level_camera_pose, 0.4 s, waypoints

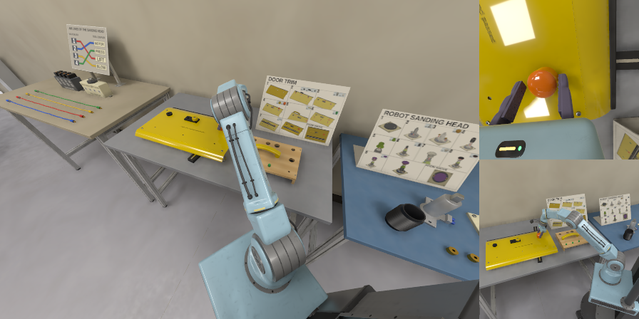R -86 511 764, -39 91 16, 38 0 93, 56. Head -30 47. Camera 595, 0 73 68, 100 0 0
R478628441461591516538500593056 E500500

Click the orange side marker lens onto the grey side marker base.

R478630440
